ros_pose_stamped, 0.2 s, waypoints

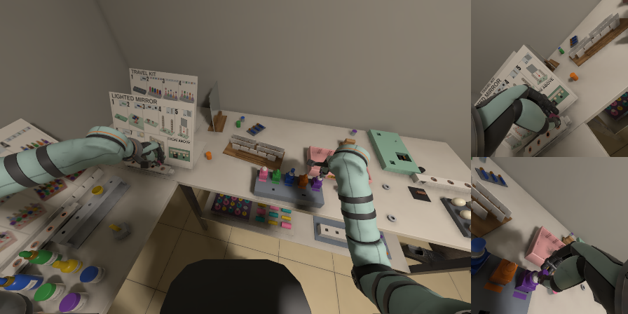R 451 -329 125, -2 -1 -100, 85 -53 -1, 7, tips 13 29 104, 20 49 106, 6 49 106. L 460 272 182, 0 1 -100, -99 16 0, 5, tips 13 -30 104, 20 -46 105, 5 -51 105. Base. Head 0 45. Camera 114 1 616, 65 0 -76, 0 -100 0
right_pose: {position: {x: 0.4505, y: -0.3287, z: 0.1250}, orientation: {x: -0.873, y: -0.487, z: 0.009, w: 0.002}}
right_gripper: {position: 0.0074}
right_thumb: {thumb_x: 0.0127, thumb_y: 0.0287, thumb_z: 0.1044}
right_index: {index_x: 0.0199, index_y: 0.0489, index_z: 0.1056}
right_middle: {middle_x: 0.0056, middle_y: 0.0485, middle_z: 0.1057}
left_pose: {position: {x: 0.4600, y: 0.2716, z: 0.1819}, orientation: {x: -0.646, y: 0.763, z: 0.003, w: 0.003}}
left_gripper: {position: 0.0055}
left_thumb: {thumb_x: 0.0130, thumb_y: -0.0303, thumb_z: 0.1041}
left_index: {index_x: 0.0201, index_y: -0.0455, index_z: 0.1050}
left_middle: {middle_x: 0.0048, middle_y: -0.0512, middle_z: 0.1050}
base: {forward: 0.0000, left: 0.0000, turn_left: 0.000}
head: {pan: 0.001, tilt: 0.786}

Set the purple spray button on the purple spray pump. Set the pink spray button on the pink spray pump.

right_pose: {position: {x: 0.4495, y: -0.3293, z: 0.1217}, orientation: {x: -0.873, y: -0.487, z: 0.009, w: 0.002}}
right_gripper: {position: 0.0000}
right_thumb: {thumb_x: 0.0127, thumb_y: 0.0338, thumb_z: 0.1034}
right_index: {index_x: 0.0190, index_y: 0.0450, index_z: 0.1044}
right_middle: {middle_x: 0.0054, middle_y: 0.0449, middle_z: 0.1044}
left_pose: {position: {x: 0.4597, y: 0.2716, z: 0.1820}, orientation: {x: -0.646, y: 0.763, z: 0.003, w: 0.003}}
left_gripper: {position: 0.0000}
left_thumb: {thumb_x: 0.0121, thumb_y: -0.0365, thumb_z: 0.1030}
left_index: {index_x: 0.0200, index_y: -0.0435, index_z: 0.1046}
left_middle: {middle_x: 0.0048, middle_y: -0.0463, middle_z: 0.1030}
